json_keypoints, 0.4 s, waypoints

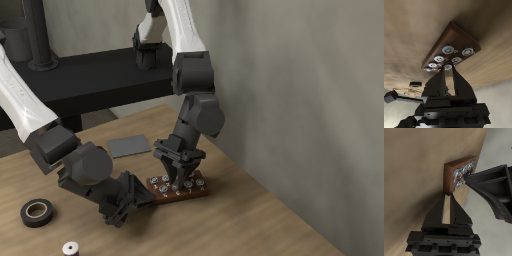R 563 95 822, 34 75 -57, 11 57 81, 13. L 555 166 836, 26 -44 -86, 86 50 1, 18. Camera 1079 -138 1444, -68 42 -60, 47 88 8
{"right": {"points": [521.5, 5.3, 890.4, 561.2, 85.7, 808.9, 564.7, 104.3, 835.5]}, "left": {"points": [523.8, 219.1, 938.9, 571.6, 175.7, 836.0, 538.9, 156.8, 835.7]}}

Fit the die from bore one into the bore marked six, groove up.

{"right": {"points": [521.3, 5.6, 890.5, 561.1, 85.9, 809.1, 564.6, 104.3, 835.4]}, "left": {"points": [532.8, 204.4, 944.4, 570.7, 172.9, 833.7, 542.1, 156.1, 833.7]}}
